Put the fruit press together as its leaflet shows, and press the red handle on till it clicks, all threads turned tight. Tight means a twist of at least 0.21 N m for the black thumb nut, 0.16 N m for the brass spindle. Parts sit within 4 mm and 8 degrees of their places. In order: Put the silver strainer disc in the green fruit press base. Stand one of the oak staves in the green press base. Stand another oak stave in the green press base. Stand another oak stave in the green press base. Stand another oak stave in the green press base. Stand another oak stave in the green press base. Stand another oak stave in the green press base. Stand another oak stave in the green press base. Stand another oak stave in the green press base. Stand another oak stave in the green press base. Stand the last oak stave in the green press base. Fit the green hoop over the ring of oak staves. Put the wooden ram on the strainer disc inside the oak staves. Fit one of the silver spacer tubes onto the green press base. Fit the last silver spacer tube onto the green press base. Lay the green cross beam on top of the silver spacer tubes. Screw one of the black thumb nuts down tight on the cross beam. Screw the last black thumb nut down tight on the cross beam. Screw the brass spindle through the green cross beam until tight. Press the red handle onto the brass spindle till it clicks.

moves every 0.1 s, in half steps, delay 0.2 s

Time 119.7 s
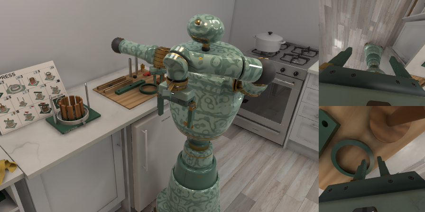C531 R502716675501600500595499531032e444633640 L520633446500600500420500560110e589592460

R500506500500500500500
hold
R500500500500500500468
hold
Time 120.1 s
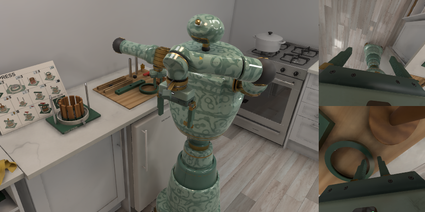C531 R502719675501600500595499531032e445634641 L520633446500600500420500560110e589592460

hold
hold
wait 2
R500480500
R496456496
